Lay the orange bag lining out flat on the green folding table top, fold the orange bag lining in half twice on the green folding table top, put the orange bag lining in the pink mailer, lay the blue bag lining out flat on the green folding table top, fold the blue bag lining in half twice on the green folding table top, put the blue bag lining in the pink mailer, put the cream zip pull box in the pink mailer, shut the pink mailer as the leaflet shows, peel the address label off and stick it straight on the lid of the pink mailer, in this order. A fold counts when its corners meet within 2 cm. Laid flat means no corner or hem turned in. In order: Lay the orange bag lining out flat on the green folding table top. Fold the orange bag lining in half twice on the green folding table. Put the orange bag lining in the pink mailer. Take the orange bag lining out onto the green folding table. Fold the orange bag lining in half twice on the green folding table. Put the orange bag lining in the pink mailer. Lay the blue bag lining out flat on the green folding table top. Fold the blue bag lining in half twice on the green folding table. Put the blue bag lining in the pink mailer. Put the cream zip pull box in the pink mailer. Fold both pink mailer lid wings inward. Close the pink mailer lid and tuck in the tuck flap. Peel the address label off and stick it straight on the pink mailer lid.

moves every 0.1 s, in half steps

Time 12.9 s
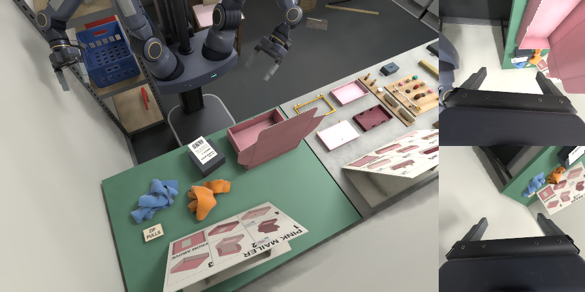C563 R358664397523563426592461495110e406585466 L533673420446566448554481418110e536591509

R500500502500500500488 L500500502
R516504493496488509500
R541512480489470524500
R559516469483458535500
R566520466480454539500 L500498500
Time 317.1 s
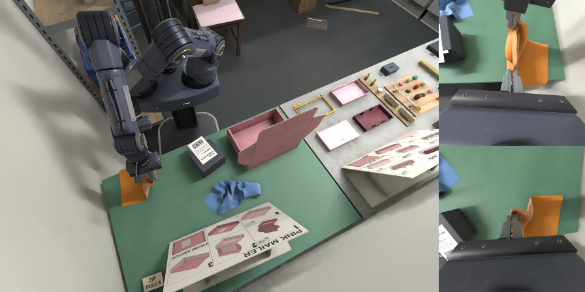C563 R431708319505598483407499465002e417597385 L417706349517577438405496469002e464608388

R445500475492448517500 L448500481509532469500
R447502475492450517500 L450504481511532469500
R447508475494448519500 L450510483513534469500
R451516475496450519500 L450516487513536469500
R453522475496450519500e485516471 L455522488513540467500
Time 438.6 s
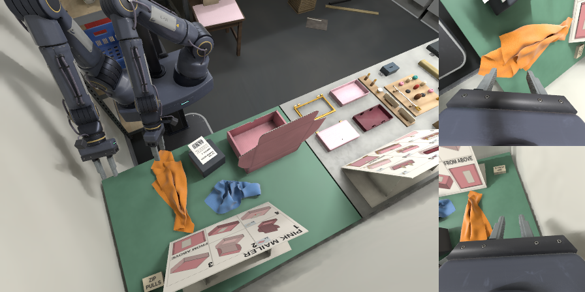C563 R398690315519571432403501474030e385579392 L432716350504588453502452412066e423602424

L472542554485442520500
L474548551487450518500
L479554545488464512500
L486552538489478506500
L493530521493490503500
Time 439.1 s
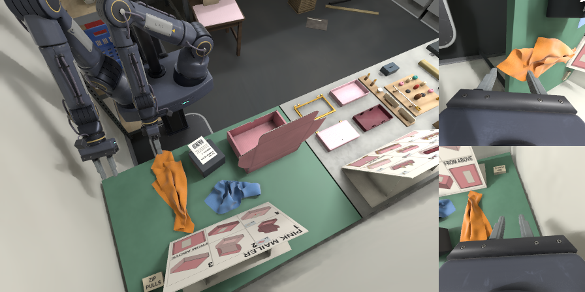C563 R399690315519571432404501474030e385579392 L427729361512583446537446425066e416607425

hold
hold
hold
L502518502
L502538500
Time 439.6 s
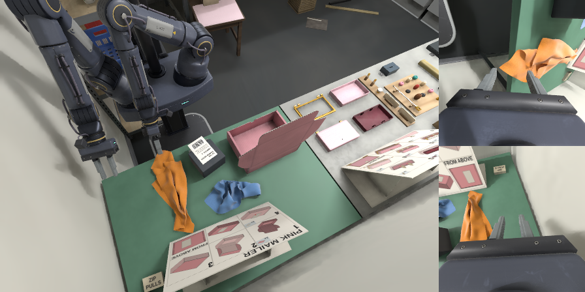C563 R398690315519571432404501474030e385579392 L426731361512583446537445425066e417608422

L505546497
L508538489496500499500
L513522482490500497500
L514506476487500494500
L511488481489500494500
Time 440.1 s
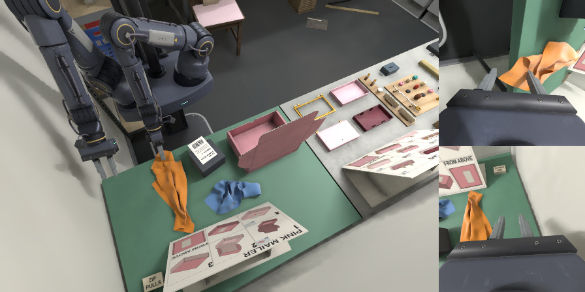C563 R399690315519571432404501474030e385579392 L429738356515579440535440428066e418615411

L507480491
L503474496
L502474498
L503476496
L507478493
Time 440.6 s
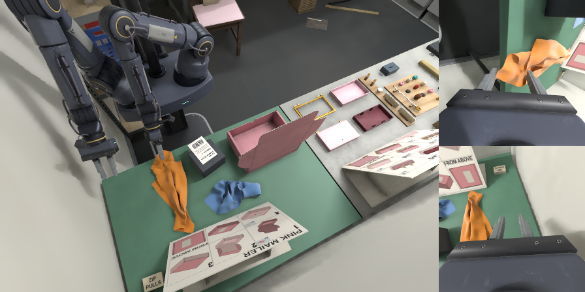C563 R399690315519571432404501474030e385579392 L429732355515578440535439429066e419612415

L507480491
L505482493
L503488496
hold
hold
hold
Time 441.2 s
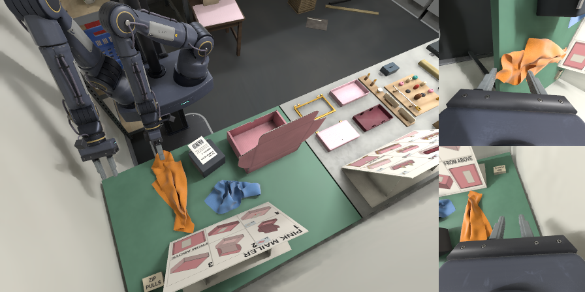C563 R399690315519571432404501474030e385579392 L430729353515578440535439429066e420610416

hold
hold
hold
L501500504
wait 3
L499504506
L497508510498500500479
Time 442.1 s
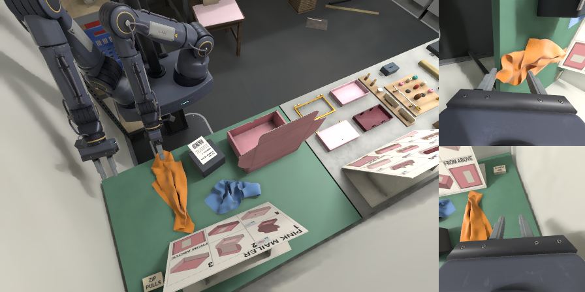C563 R399690315519571432404501474030e385579392 L430730353515578440535439429066e420610416

L497506510
hold
hold
hold
hold
L502500502
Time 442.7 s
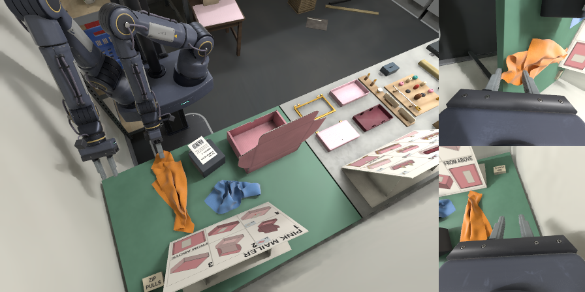C563 R399690315519571432404501474030e385579392 L430730354515578439535438430045e419611416

L499504506
L497508510
L497506510
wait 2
L502498502500500500479
hold
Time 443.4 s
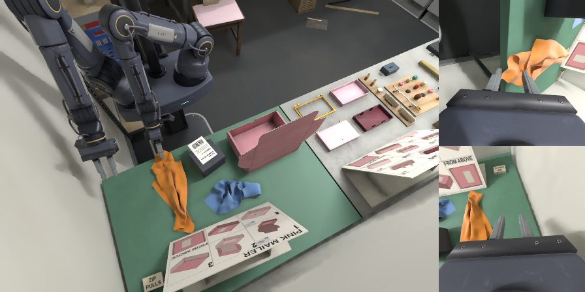C563 R399690315519571432404501474030e385579392 L429732356515578439535438430045e419611415

hold
hold
hold
hold
L500500502
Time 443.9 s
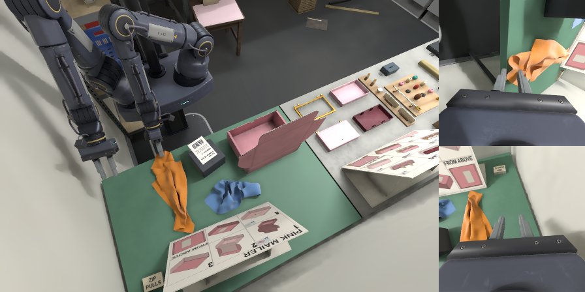C563 R399690315519571432404501474030e385579392 L429732356515578439535438430024e419611415

L499504506
L497508510500500500490
L499506510500500500490
L499502504500500502490
hold
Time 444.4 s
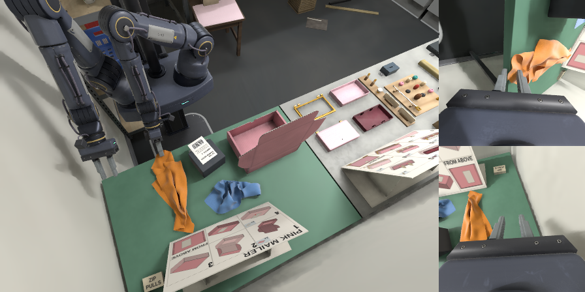C563 R398690315519571432404501474030e385579392 L428733357515578439535438430014e418612415

L502500502500500500490
L499498504500500500493
L500498502500500500493
L502498502500500500493
hold
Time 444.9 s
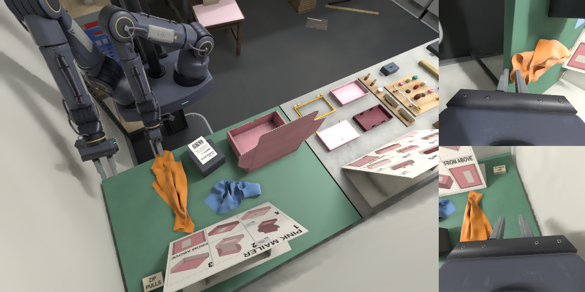C563 R399690315519571432404501474030e385579392 L428733357515578439535438429013e418612415

hold
hold
L500500502500500500495
hold
hold
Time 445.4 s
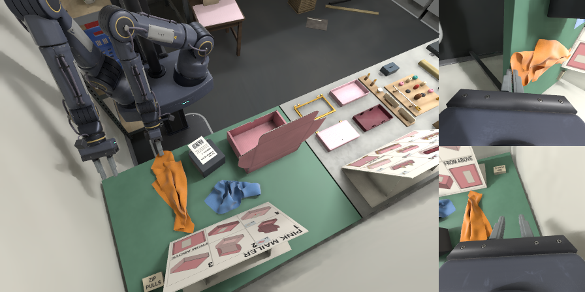C563 R398690315519571432404501474030e385579392 L428733357515578439535438430002e418612415

hold
hold
L505476495502502502500e513480506
L510450487503506505500e532456513
L518422474504516501500e549438522
L523410467505530493500e552434532
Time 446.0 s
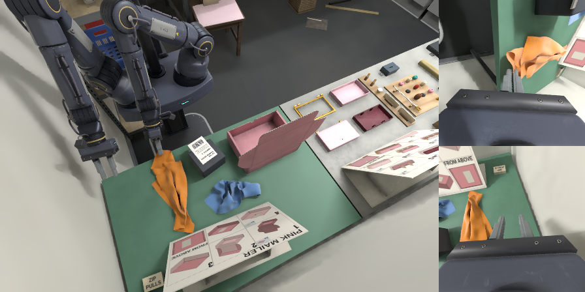C563 R399690315519571432404501474030e385579392 L430724353511579440532440427002e424604417

L524404461504542484500
L525400457505550479500
L523402455504554476500
L523402455504556476500
L523402455502554476500
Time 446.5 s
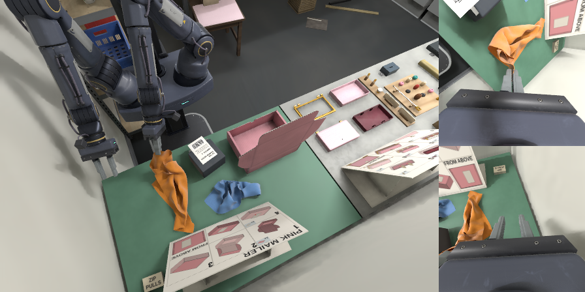C563 R398690315519571432404501474030e385579392 L436699342498581441486442420002e437591426

L521402457500554474500
L519398456498556471500
L514402458494556471500
L509400457490558470500
L502398458489560468500
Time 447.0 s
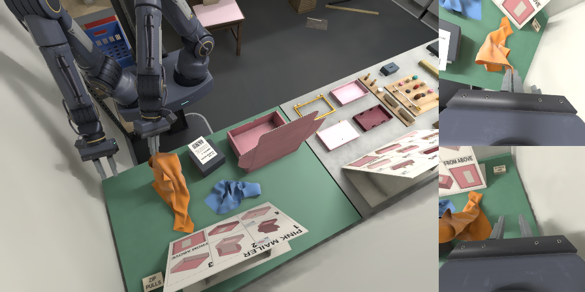C563 R399690315519571432404501474030e385579392 L440674330490581442436450441002e450584430

L498398457487560468500
L496400459485560467500
L498400459484560469500
L496400459484560469500
L492402458483558467500
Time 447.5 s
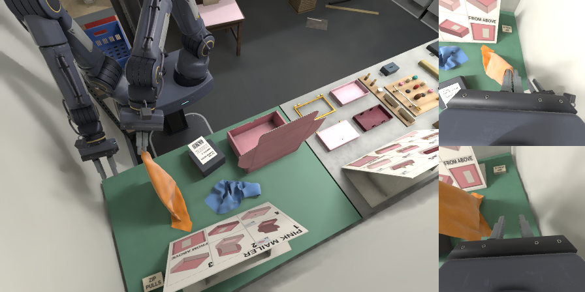C563 R399690315519571432404501474030e385579392 L439648319481578440405469491002e463582429

L486404457481558467500
L482410459481556467500
L480412457479554466500
L476416458479552466500
L474418460479550466500
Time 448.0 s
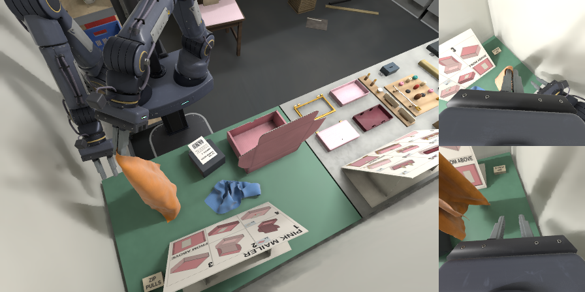C563 R399690315519571432404501474030e385579392 L435625307474575439409502541002e467585420

L475426464480546471500
L478438470482538475500
L489462482488522486500
L495486495495508495500
hold
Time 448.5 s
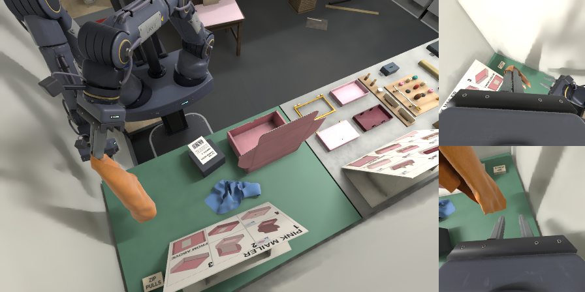C563 R399690315519571432404501474030e385579392 L431613300470572438425523562002e466591410

L501498504
hold
hold
hold
hold
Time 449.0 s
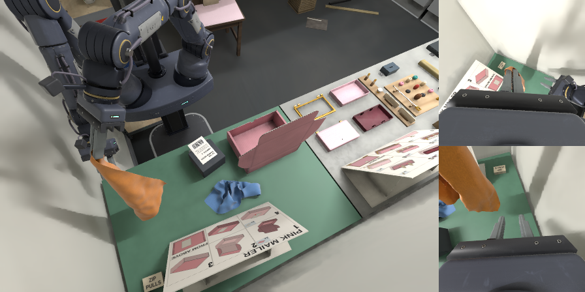C563 R399690315519571432404501474030e385579392 L431613300470572437425523562002e466590411

hold
hold
hold
hold
hold
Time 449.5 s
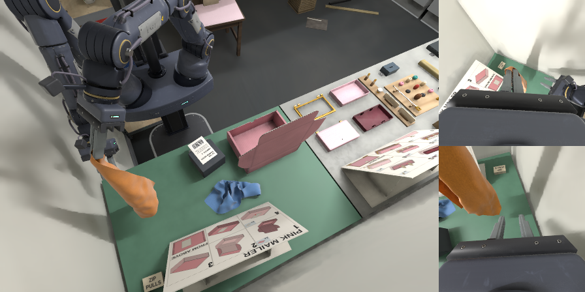C563 R399690315519571432404501474030e385579392 L431613300470572437425523562002e466590411

hold
hold
hold
hold
hold
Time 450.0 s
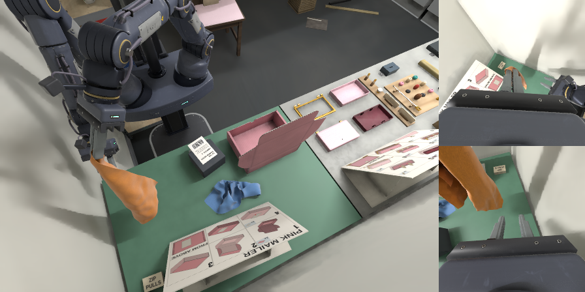C563 R399690315519571432404501474030e385579392 L431613300470572437425523562002e466590411

hold
hold
hold
hold
hold
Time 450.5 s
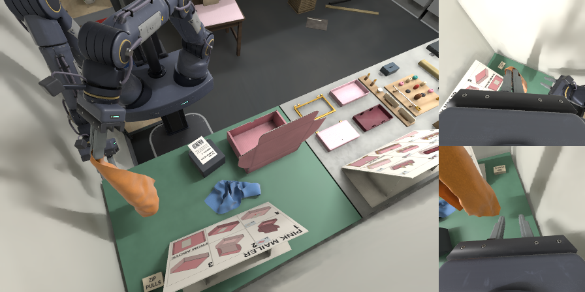C563 R399690315519571432404501474030e385579392 L431613300470572437425523562002e466590411

hold
hold
hold
hold
hold
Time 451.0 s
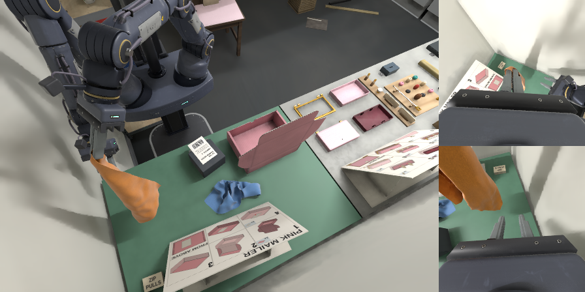C563 R399690315519571432404501474030e385579392 L431613300470572437425523562002e466590411

hold
hold
hold
hold
hold
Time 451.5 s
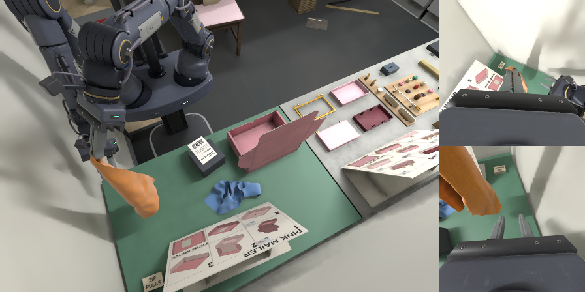C563 R399690315519571432404501474030e385579392 L431613300470572437425523562002e466590411

hold
hold
hold
hold
hold
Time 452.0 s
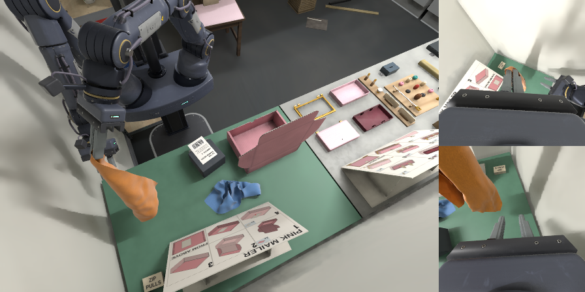C563 R399690315519571432404501474030e385579392 L431613300470572437425523562002e466590411

hold
hold
hold
hold
hold
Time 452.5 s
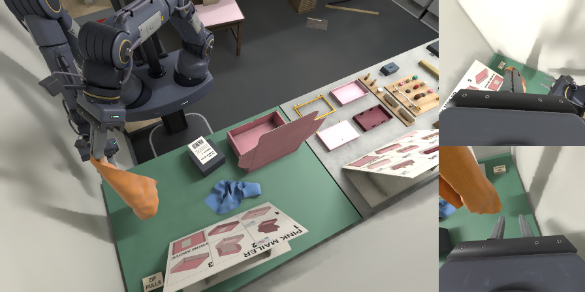C563 R399690315519571432404501474030e385579392 L431613300470572437425523562002e466590411

hold
hold
hold
hold
hold
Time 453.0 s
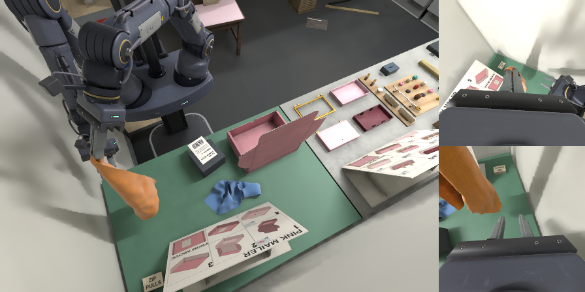C563 R399690315519571432404501474030e385579392 L431613300470572437425523562002e466590411

hold
hold
hold
hold
hold
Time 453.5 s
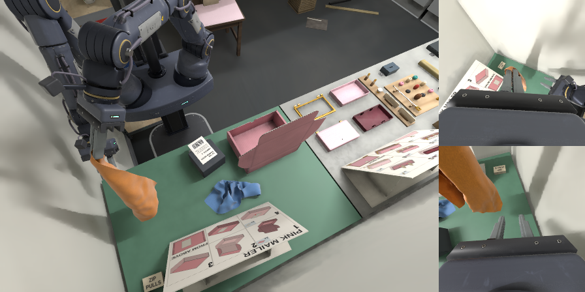C563 R399690315519571432404501474030e385579392 L431613300470572437425523562002e466590411

hold
hold
hold
hold
hold
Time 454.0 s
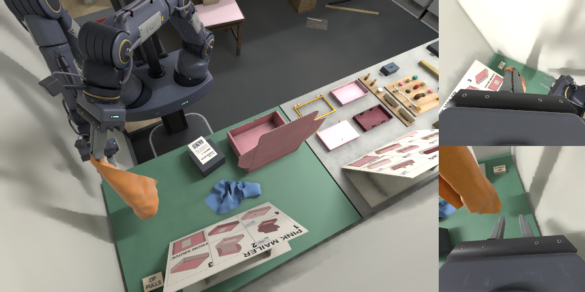C563 R399690315519571432404501474030e385579392 L431613300470572437425523562002e466590411

L509498507500498484500
L516500513499494469500
L518500515498492461500
L520500515498492459500
L522500513498492459500
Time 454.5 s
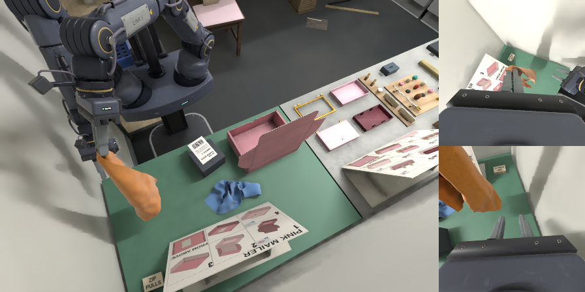C563 R398690315519571432404501474030e385579392 L434613302491576436430541558002e459590412

L522500513498492459500
L522498515498492459500
L520496515496492459500
L522496515496492459500
L522498515498492459500
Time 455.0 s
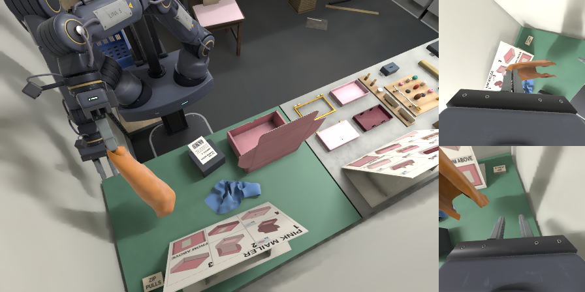C563 R399690315519571432404501474030e385579392 L439613305523572435445565553002e450591415

L522496515498492459500
L520496515498492461500
L518496515498492461500e456512512
L518494515497492463500
L510494512497494477500
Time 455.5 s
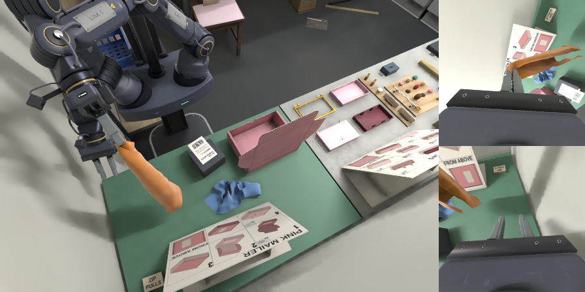C563 R398690315519571432404501474030e385579392 L444612308550559436468581549002e440594418

L507498507500498490500
L504498503
hold
hold
hold
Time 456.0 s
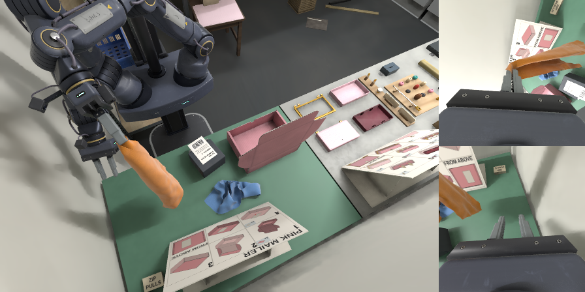C563 R399690315519571432404501474030e385579392 L445612308553556437471582549002e438594418

hold
hold
hold
hold
hold
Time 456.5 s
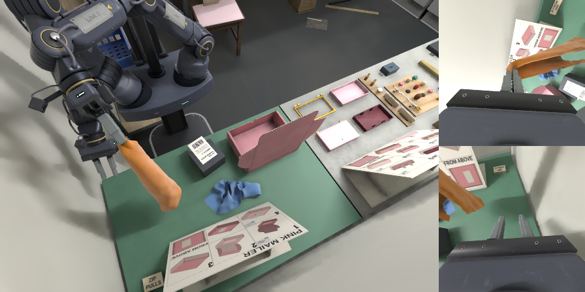C563 R399690315519571432404501474030e385579392 L445612308553556437471582549002e438594418

hold
hold
hold
hold
hold
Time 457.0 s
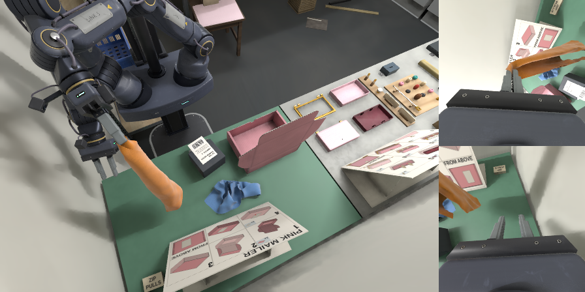C563 R399690315519571432404501474030e385579392 L445612308553556437471582549002e438594418

hold
hold
hold
hold
hold
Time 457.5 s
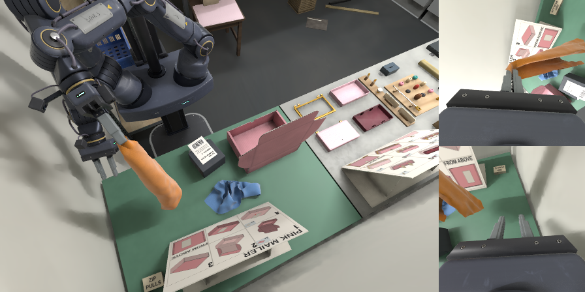C563 R399690315519571432404501474030e385579392 L445612308553556437471582549002e438594418

hold
hold
hold
hold
hold
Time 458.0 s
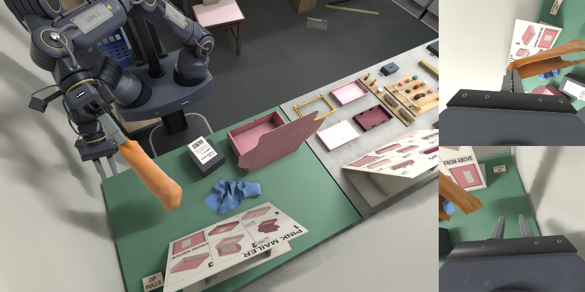C563 R399690315519571432404501474030e385579392 L445612308553556437471582549002e438594418

hold
hold
hold
hold
hold
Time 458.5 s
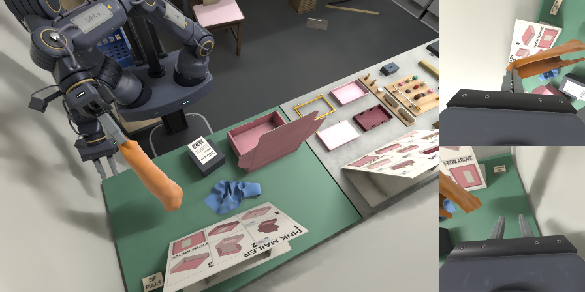C563 R399690315519571432404501474030e385579392 L445612308553556437471582549002e438594418

hold
hold
hold
hold
hold
